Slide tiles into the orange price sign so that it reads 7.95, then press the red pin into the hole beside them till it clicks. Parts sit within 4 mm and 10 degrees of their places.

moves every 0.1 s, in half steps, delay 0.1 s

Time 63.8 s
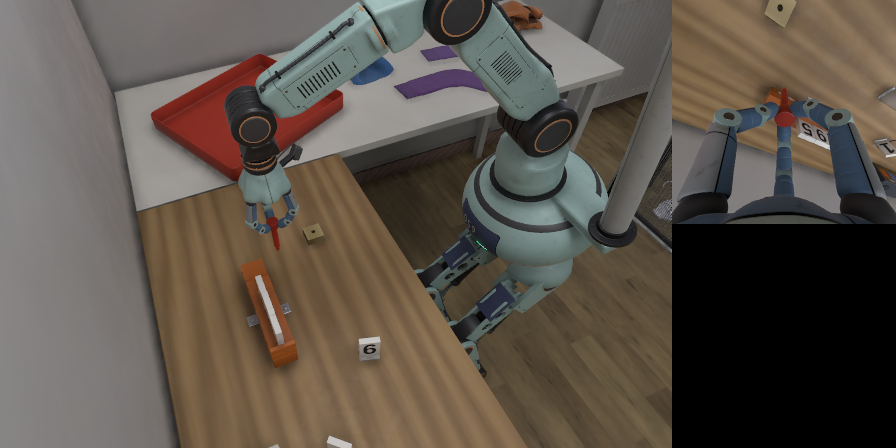C549 R461678405501600501539500408017t500484646i515508646m485509646e537585432

R465506444
R482512463
R496516477
R500510489
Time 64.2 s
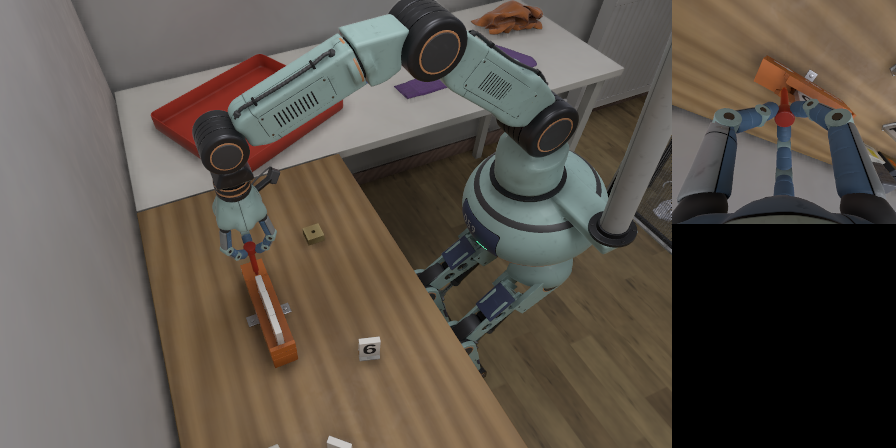C549 R453679392501600500539500408017t500484646i515508646m485509646e530595426

R501504498
hold
R500500500
hold
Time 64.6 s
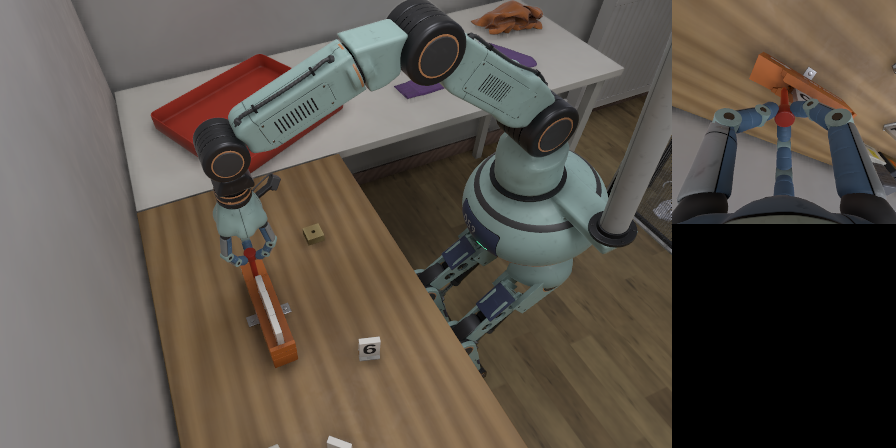C549 R453681391500600500539500408017t500484646i515508646m485509646e529595425

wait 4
Ri478489487
hold
hold
R505504493
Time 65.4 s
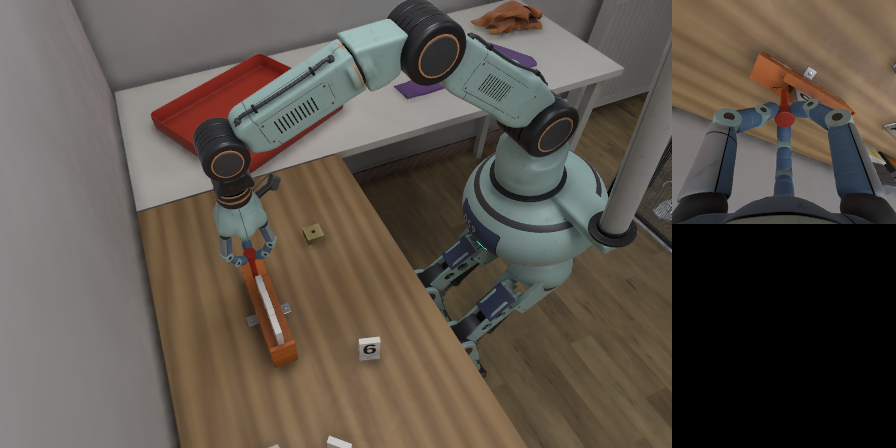C549 R453681391500600500539500408017t500485646i514509646m485509646e529595425

R509510486
R509518486
R505522491
R501522496
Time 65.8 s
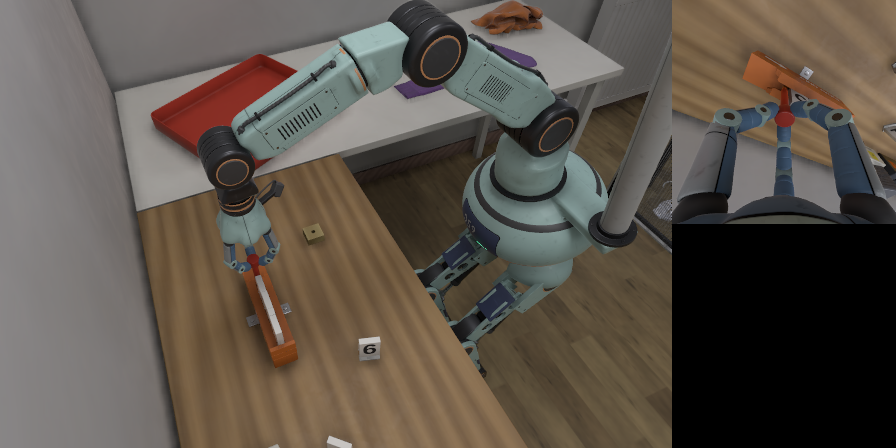C549 R455684388500600500539500408017t500485646i514509646m485509646e530596424

R500522500
R500518500
R500516500
R500514500
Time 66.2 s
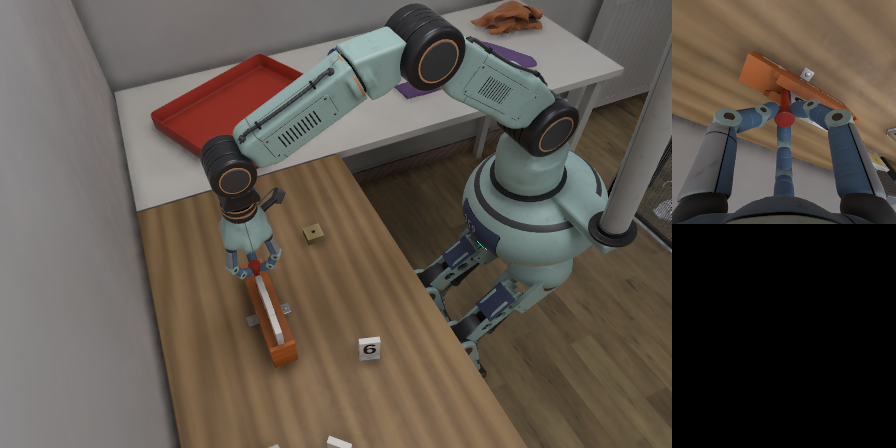C549 R455687388500600500539500408017t500485646i514509646m485509646e529597423

hold
hold
R500516500t500523486i470483477m530483477
R500524500t500526484i467481473m534481473
R500530500t500526484i467481473m534481473
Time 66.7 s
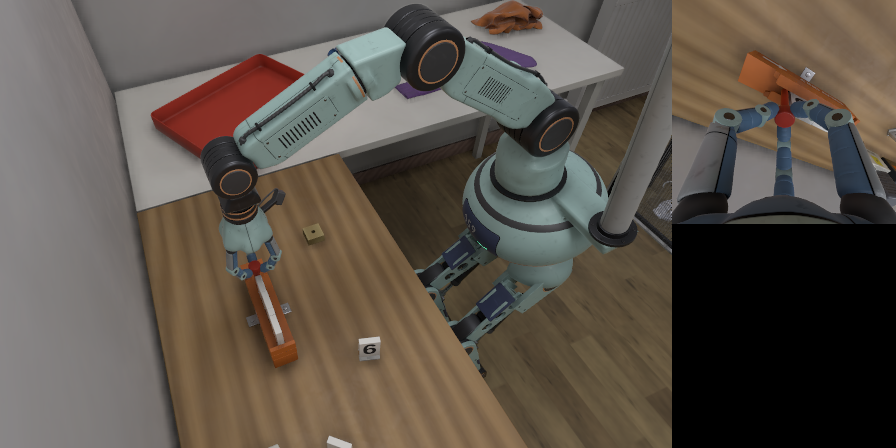C549 R455688388500600500539500408017t500485645i514508645m485509645e529597423

R502534501t500527483
hold
R500526500
hold
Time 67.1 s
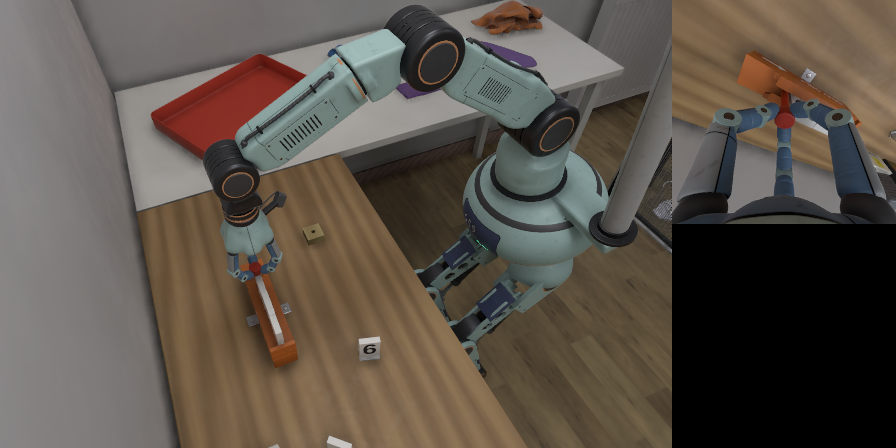C549 R455689388499600500539500408016t500485645i514508645m485509645e528597423

hold
R500518500
R500510500
R500502500
R500496500
R500496500
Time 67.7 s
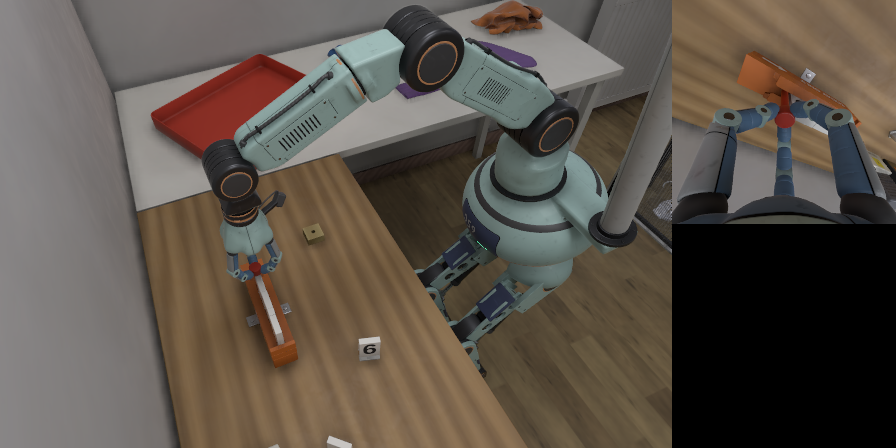C549 R455689388500600500539500408016t500485645i514508645m485509645e529597423

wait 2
Rt500514493i481489489m519489489
Rt500500499i499500500m501500500
Rt500498500i502501500m498501500
R500498500500498500500t500497500i503502500m497502500
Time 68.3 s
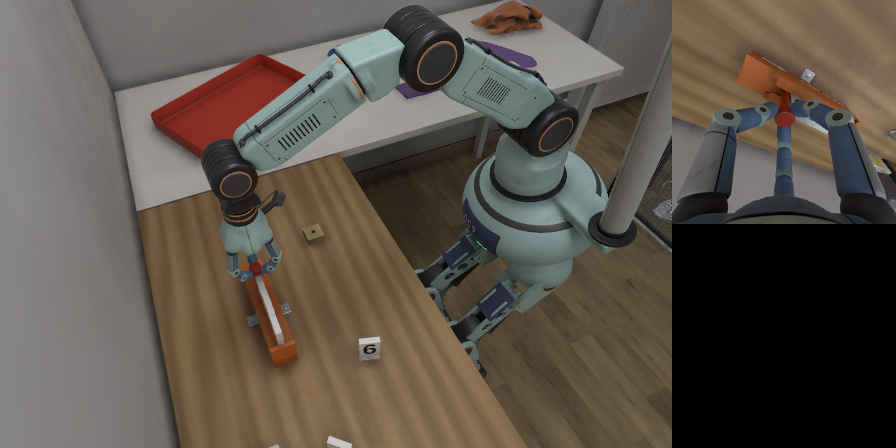C549 R455689388500600500539500408021t500483646i516509646m483510646e529597423

Rt500490500i509505500m492505500
R500498500t500476500i520512500m480511500
R500488500t500478500
R500474500500502500500t500486500
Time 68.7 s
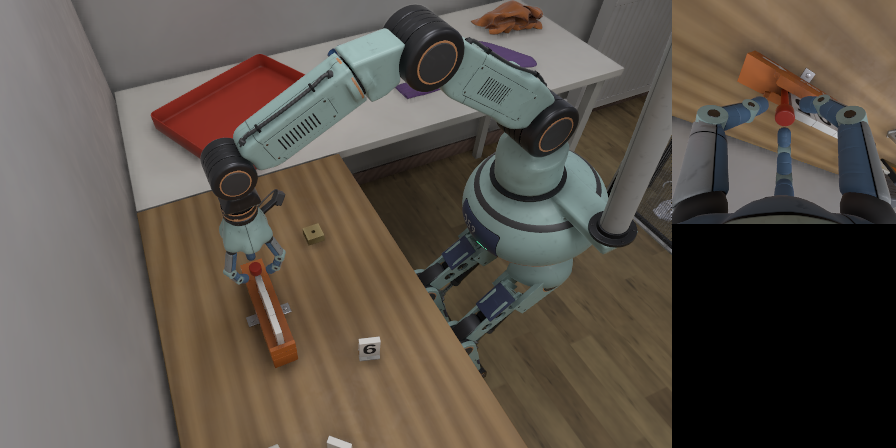C549 R455688388500600500539500408052t500466646i529517647m471517646e529597423

R500452500t500495501
R500434500i502501500
R500432500
R500440500
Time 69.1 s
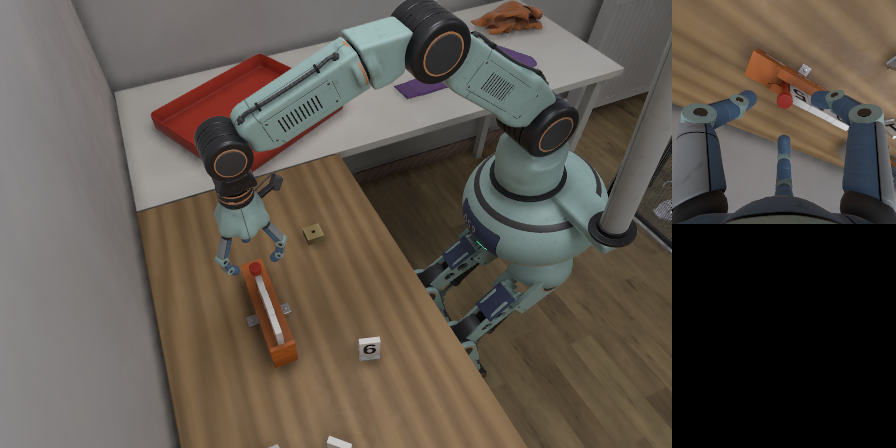C549 R455676388500600500539500408070t500457647i537522646m463521646e531594424

R500456500
R500472500
R500488500
hold
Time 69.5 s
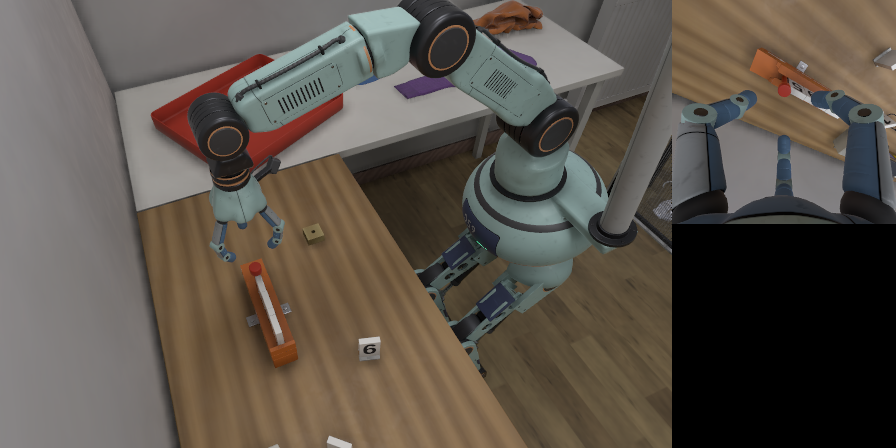C549 R455668388500600500539500408070t500457647i537522646m463522646e532592425

hold
hold
hold
hold
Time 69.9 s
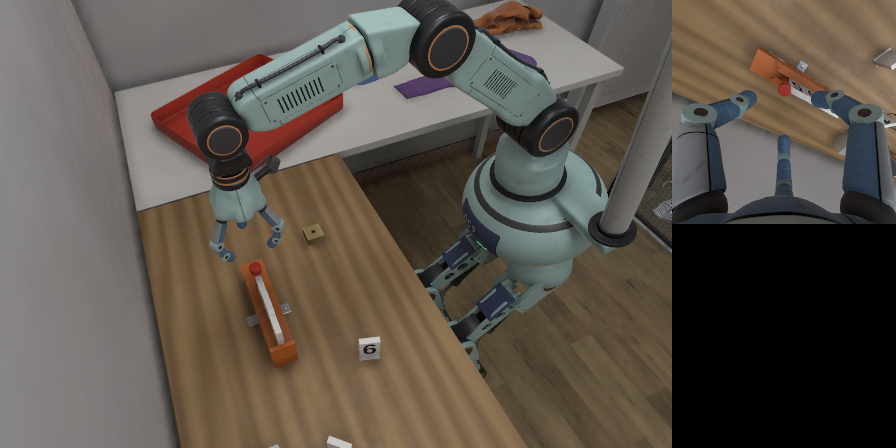C549 R455668388500600500539500408070t500457647i537522646m463522646e532592425

hold
hold
hold
hold
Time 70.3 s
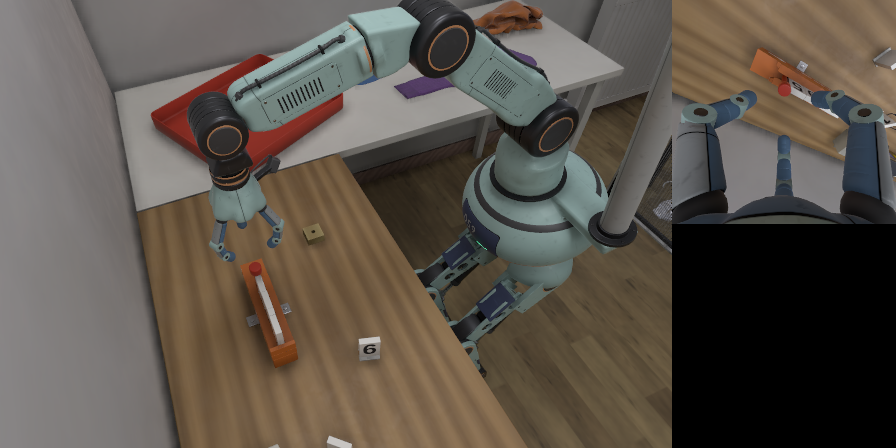C549 R455668388500600500539500408070t500457647i537522646m463522646e532592425

done
